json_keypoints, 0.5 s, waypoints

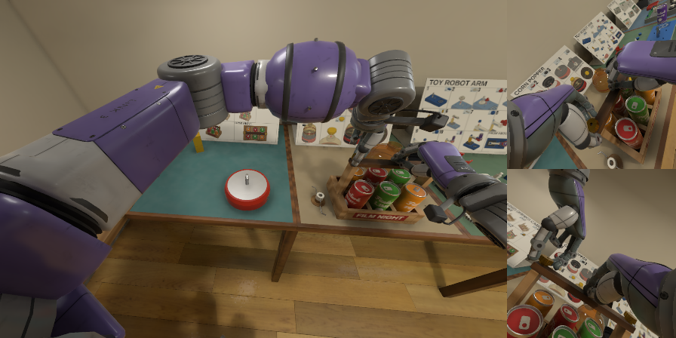R 644 -134 189, 63 28 -72, 66 31 69, 0, tips 16 52 121, 25 55 126, 6 55 126, -10 42 59. L 604 -35 198, -1 -2 -100, -99 16 1, 33, tips 15 -22 124, 24 -70 126, 6 -71 125, -10 -40 66. Base. Head 29 44. Camera 173 40 479, 63 35 -69, 49 -87 0
{"right": {"points": [568.4, -167.2, 275.3, 637.7, -136.7, 181.6, 650.8, -130.6, 195.4], "thumb": [15.8, 51.7, 120.8], "index": [24.8, 55.2, 126.2], "middle": [6.1, 54.9, 125.6], "ring": [-9.9, 42.1, 58.8]}, "left": {"points": [605.1, -32.5, 317.5, 577.4, -30.6, 197.7, 630.1, -39.1, 197.3], "thumb": [14.8, -22.3, 124.5], "index": [23.8, -70.3, 125.6], "middle": [5.9, -71.1, 125.5], "ring": [-9.8, -39.9, 65.9]}, "base": [0.0, 0.0, 0.000], "head": [0.507, 0.766]}

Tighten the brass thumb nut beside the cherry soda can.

{"right": {"points": [572.7, -165.9, 263.8, 639.4, -136.0, 168.1, 652.9, -129.9, 181.6], "thumb": [15.7, 48.8, 122.0], "index": [23.6, 50.0, 124.8], "middle": [5.8, 48.4, 123.6], "ring": [-10.0, 42.1, 58.9]}, "left": {"points": [607.1, -32.7, 317.8, 589.5, -54.5, 198.2, 622.1, -13.3, 197.4], "thumb": [14.9, -21.8, 124.6], "index": [23.8, -69.8, 125.6], "middle": [5.9, -70.3, 124.5], "ring": [-9.8, -39.9, 66.0]}, "base": [0.3, -0.4, 0.000], "head": [0.504, 0.766]}
